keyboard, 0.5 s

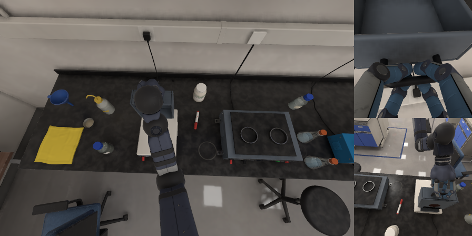R -111 485 312, -17 78 60, -68 -53 50, 14, tips 0 -12 147, 12 0 147, 0 17 147, -11 0 148. Base. Camera 885, 0 93 36, 100 0 0

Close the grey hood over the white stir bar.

> f1 s6 i1 x14 thumb 0 11 -7 index -17 0 -10 middle 0 -17 -9 ring 17 0 -11
